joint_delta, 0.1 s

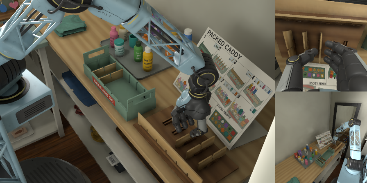R joints 72 40 25 101 -18 46 -118, 470 -526 886, 1 6 -100, 18 98 6, 20, tips 0 -22 176, 30 20 178, 0 20 178, -30 20 178. Torso joints 462. Base. Camera -223 -967 1778, 52 53 -67, 72 -70 0

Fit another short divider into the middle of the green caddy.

R499503499500499497501499t500500500i500500500m500500500r500500500 B500500500
